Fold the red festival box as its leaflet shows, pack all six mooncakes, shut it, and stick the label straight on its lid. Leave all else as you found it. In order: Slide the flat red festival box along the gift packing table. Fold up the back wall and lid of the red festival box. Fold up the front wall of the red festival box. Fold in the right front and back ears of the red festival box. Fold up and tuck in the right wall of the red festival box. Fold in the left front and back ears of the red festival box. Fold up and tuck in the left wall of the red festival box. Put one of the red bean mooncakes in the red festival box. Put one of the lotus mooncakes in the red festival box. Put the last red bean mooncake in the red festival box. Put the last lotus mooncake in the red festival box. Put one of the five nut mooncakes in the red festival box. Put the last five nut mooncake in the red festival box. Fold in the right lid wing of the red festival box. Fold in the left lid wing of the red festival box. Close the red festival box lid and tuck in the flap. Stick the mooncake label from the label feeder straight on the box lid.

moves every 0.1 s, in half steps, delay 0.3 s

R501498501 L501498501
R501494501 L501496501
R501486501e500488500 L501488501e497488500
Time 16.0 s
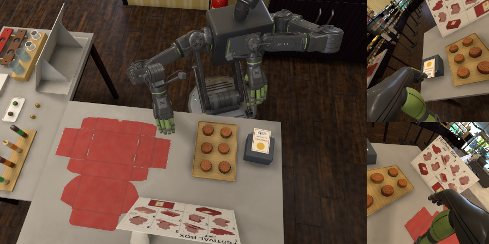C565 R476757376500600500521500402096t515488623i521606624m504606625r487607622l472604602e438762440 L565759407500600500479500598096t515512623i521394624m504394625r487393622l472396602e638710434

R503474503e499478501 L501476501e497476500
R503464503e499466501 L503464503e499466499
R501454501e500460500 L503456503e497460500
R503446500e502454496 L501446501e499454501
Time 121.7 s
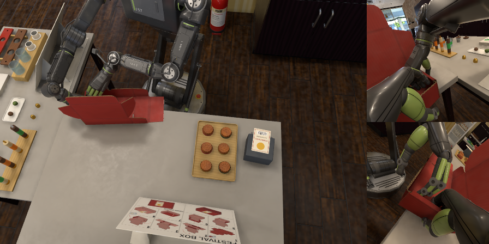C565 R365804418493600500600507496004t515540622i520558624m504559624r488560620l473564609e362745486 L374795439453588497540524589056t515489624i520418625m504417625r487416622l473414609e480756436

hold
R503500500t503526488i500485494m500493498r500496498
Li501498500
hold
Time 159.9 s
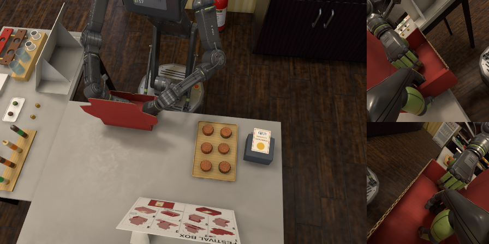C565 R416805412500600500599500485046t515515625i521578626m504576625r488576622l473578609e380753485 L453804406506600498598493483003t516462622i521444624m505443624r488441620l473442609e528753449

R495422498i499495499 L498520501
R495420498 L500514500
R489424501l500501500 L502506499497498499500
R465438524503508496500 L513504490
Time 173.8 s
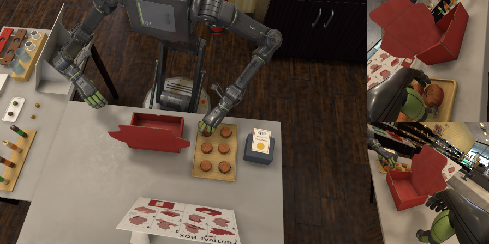C565 R397765409531595493552477418057t515511624i521583625m504583625r488583621l473585609e364757498 L521803383489595471578526557055t514486624i524417626m506416626r490459566l479461560e591740463

Lt501496500m500502500r500500497l501500497
Lr500500497
Ll500499498
Lr499499499
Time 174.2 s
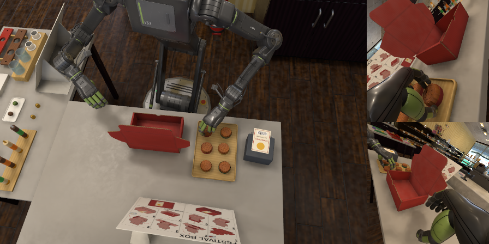C565 R397765409531595493552477418057t515511624i521583625m504583625r488583621l473585609e364757498 L521804383489595471578526557049t514483624i524418625m506420625r490460564l479461557e591740463

hold
hold
L499476503e503496505
L498448504503500501500e511482503
L486428499507502500500t501493499i499505500m500504499e513474483
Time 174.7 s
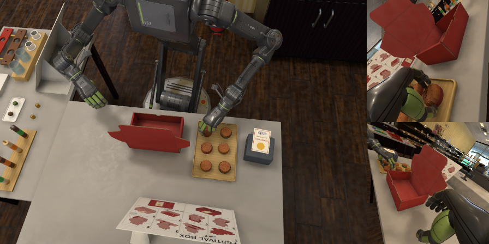C565 R397765409531595493552477418057t515511624i521583625m504583625r488583621l473585609e364757498 L521804383489595471578526557049t514483624i524418625m506420625r490459561l479460555e591740464

L469426495515506503500t501493499i500504500m500504499r500500499e508474458
L450438490524508505500t500504500i500502500m500501500r500501505l500501504e492496440
L461466493521506504500m500499501e485510455
L484488496t499506501l500501504e492508482
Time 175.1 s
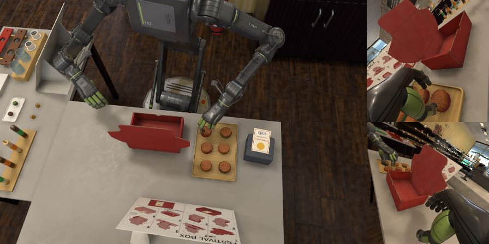C565 R397765409531595493552477418057t515511624i521583625m504583625r488583621l473585609e364758498 L519793383488596475578524557040t515478624i523423625m506423624r490459561l479460555e593737463

hold
Lr500500501
Lt500503500i500497500m500498500
L504502502498498497500t500505500i500495500m500495500
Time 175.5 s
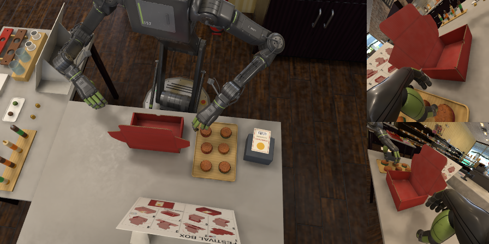C565 R397765409530595493552477418057t515511624i521583625m504583625r488583621l473585609e364757498 L512787381485598487580520557044t515482624i524424625m506423625r490460565l478461559e591737454

L511506503495496491500t500502500i500498500m500498500
L516510504492496491500t500508500i500492500m500492500
L516510504492496491500t500502500i500498500m500498500
L516510504492496491500t500511500i500489500m500489500
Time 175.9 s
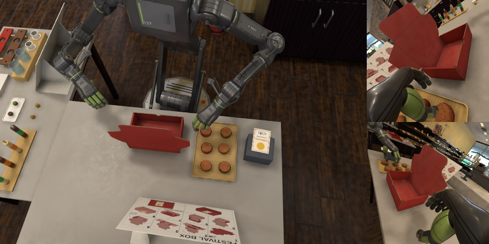C565 R397765409531595493552477418057t515511624i521583625m504583625r488583621l473585609e364757498 L513787381487598486579519558050t515486624i524420625m506420625r490460566l478461559e591737454

L516510504491496489500
L512506505493496492500
hold
L500498500
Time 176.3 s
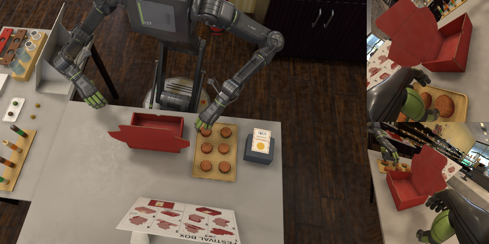C565 R397765409531595493552477418057t515511624i521583625m504583625r488583621l473585609e364757498 L517790382494598480579517559066t515493624i524412625m506412625r490460566l478461559e592738458

hold
hold
L501512502
L500532500
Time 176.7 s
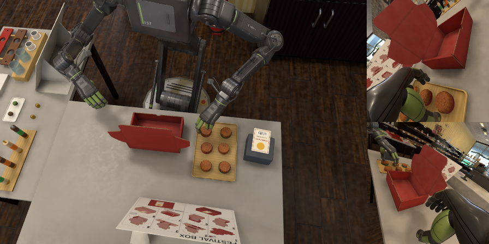C565 R397765409531595493552477418057t515511624i521583625m504583625r488583621l473585609e364757498 L519791382497597478578516560075t515498624i524408625m506408625r490460566l478461559e591739460

L499544498
L499546498
L502542499
L502534499499500498500
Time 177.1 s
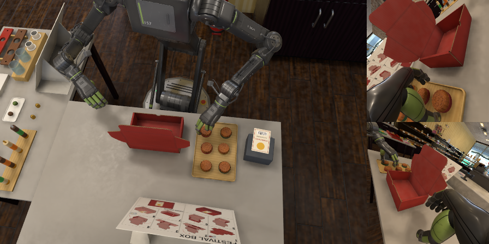C565 R397765409531595493552477418057t515511624i521583625m504583625r488583621l473585609e364757498 L519795382497597478579516560075t515498624i524408625m506408625r490460566l478461559e591740460

L501522502
hold
Lt501500500
Lt501497500i500503500m500502500
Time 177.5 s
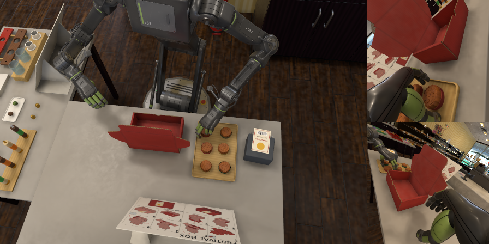C565 R397765409531595493552477418057t515511624i521583625m504583625r488583621l473585609e364757498 L519804381498597478579516560075t514498624i524408625m506408625r490460566l478461559e588744460

Lt501496500
Lt501490501i500505501m500504500r500499498l501500498
Lt501485500i500507500m500507499r500500497
Lt502483500i500507500m500507499r500500497l501499497
Lt502486499i500507499m500507499r500500497
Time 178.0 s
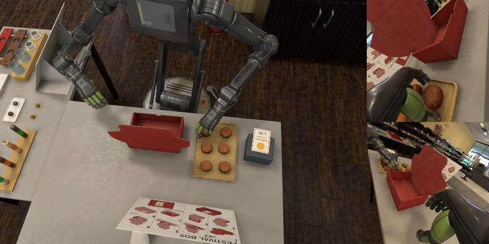C565 R397765409531595493552477418057t515511624i521583625m504583625r488583621l473585609e364757498 L519804381498597478579515560072t514497624i524411625m506410625r490460566l478461559e588745460

Lt501507500i500498500m500499501r500500502l500500502
Lt500510500i500497500m500497501r500500502
Lt500511500i500497500r500500502
Lt501510500r500500501l500500501
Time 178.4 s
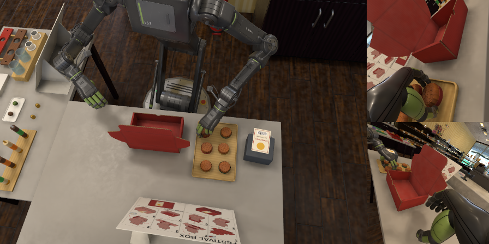C565 R397765409531595493552477418057t515511624i521583625m504583625r488583621l473585609e364757498 L519804381498597478579515560052t515484624i524417625m506417624r490460562l479460556e588745460

Lt501503500i500502500m500502500r500500501
Lt501496500m500502500
Lt501489500i500504500m500504500r500500499l500500499
Lt501484499i499506500m500505499r500500497l501500497
Lt501485499i499507500m500506499
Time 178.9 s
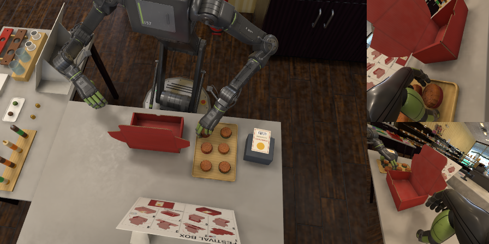C565 R397765409531595493552477418057t515511624i521583625m504583625r488583621l473585609e364757498 L519804381498597478579515560063t514492624i524414625m506414625r490460565l478461559e588745460

Lt501489499i499507500m500506499r500500497l501499497
Lt501488498m500506499r500500497
Lt501486498i500508499m500507499l500500498
Li500509499m500507499r500500497l500500498
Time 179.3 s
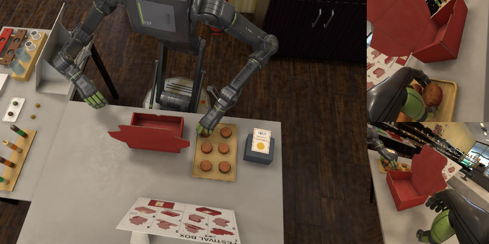C565 R397765409531595493552477418057t515511624i521583625m504583625r488583621l473585609e364757498 L519804382498597478579515560051t514484624i523418625m506418625r490460563l479461557e588745461

Ll500500498
hold
Lr500499498l500499498
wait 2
L499478503t502486498r500499499l500499499
L499450503
L484426500504502500500
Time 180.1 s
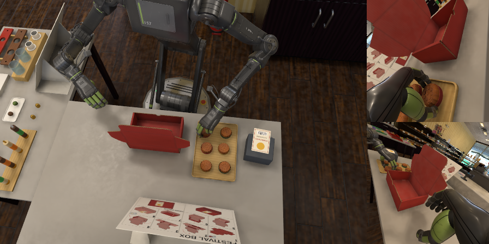C565 R397765409531595493552477418057t515511624i521583625m504583625r488583621l473585609e364757498 L519804382498597478579515560050t514484624i524419625m506419625r490459557l478459552e588745461

L461420497512506500500r499499499
L436426493518512499500e475514434
L414442492523516500500e446538416
L400454491525514499500
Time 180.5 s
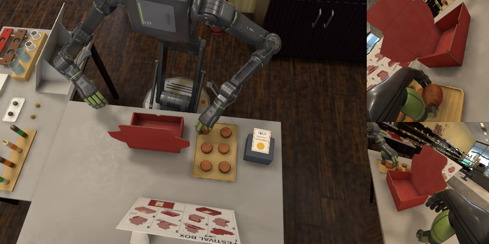C565 R397765409530595493552477418057t515511624i521583625m504583625r488583621l473585609e364757498 L517794381498598480579514559050t515484624i524419625m506420625r490458557l478458551e590741459

L397460491522510499500
L395462494514504496500
L393466500504496495500
L393472507492484491500
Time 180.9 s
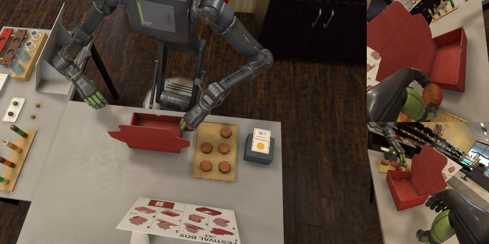C565 R397765409530595493552477418057t515511624i521583625m504583625r488583621l473585609e364757498 L498782380497600497585504553050t515484624i524419625m506420625r490458556l478458551e580747441

L392480510481474488500
L388484507471472489500
L391490504469476495500
L395500492472490507500
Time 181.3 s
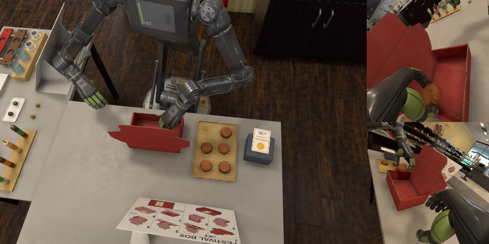C565 R397765409530595493552477418057t515511624i521583625m504583625r488583621l473585609e364757498 L474777380503600498581498559050t515484624i524419625m506420625r490458556l478458551e559755426

L402512479475510521500
L425528475482518525500
L453542479489518520500
L478536485495512515500
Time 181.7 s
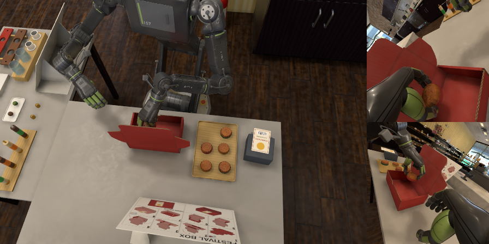C565 R397765409531595493552477418057t515511624i521583625m504583625r488583621l473585609e364757498 L451776378504598479573512567050t515484624i524419625m506420625r490458556l478458551e536761421

hold
L502502499
L503500501498500501500
hold
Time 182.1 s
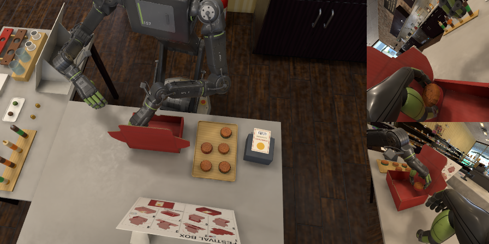C565 R397765409531595493552477418057t515511624i521583625m504583625r488583621l473585609e364757498 L440783374490596472578525558050t515484624i524419625m506420625r490458556l478458551e534764424

hold
Lt500485498r500499500
hold
hold
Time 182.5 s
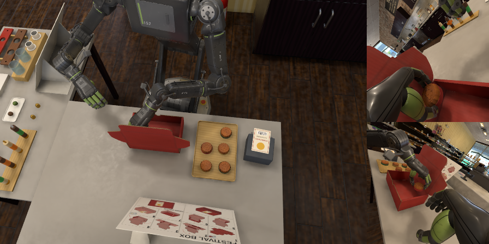C565 R397765409531595493552477418057t515511624i521583625m504583625r488583621l473585609e364757498 L440783374489595472578526557050t515484624i524419625m506420625r490458556l478458551e534764425

L505498501
hold
hold
hold
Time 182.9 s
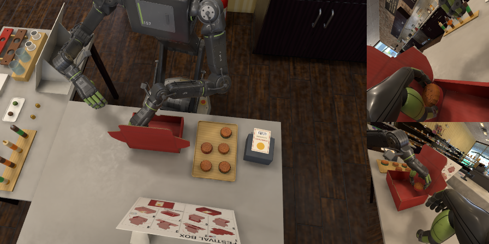C565 R397765409531595493552477418057t515511624i521583625m504583625r488583621l473585609e364757498 L440783374489595472578526557050t514484624i524419625m506420625r490457556l478458551e534764425

L501528502
L501560502
L501574502
L500570500
